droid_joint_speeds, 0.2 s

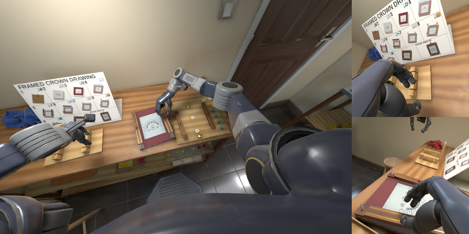R joints 9 70 -89 26 131 -92 -79, 495 -37 892, -49 10 -87, -12 98 18, 24, tips 15 27 125, 24 68 126, 6 65 124, -10 43 55, -22 42 51. L joints 83 95 -102 135 47 -76 91, 373 311 1001, 0 0 -100, -87 -50 0, 35, tips 15 -22 124, 24 -71 125, 7 -72 125, -10 -40 66, -21 -39 60. Torso joints 620. Base. Head -13 57. Camera 102 -14 1467, 52 -12 -84, -22 -97 0

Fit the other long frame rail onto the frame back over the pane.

[0.00, 0.00, 0.01, 0.00, 0.00, -0.01, -0.01, 0.61, -0.001, -0.016, -0.001, 0.000, 0.011, 0.000, 0.000, 0.015, 0.002, 0.002, -0.005, 0.023, -0.001, -0.006, 0.016, 0.00, 0.00, 0.00, 0.00, 0.00, 0.00, 0.00, 0.64, 0.000, 0.000, 0.000, 0.000, 0.000, 0.000, 0.000, 0.000, 0.000, 0.000, 0.000, 0.000, 0.000, 0.000, 0.000, 0.000, 0.000, 0.000, 0.00, 0.00, 0.00]
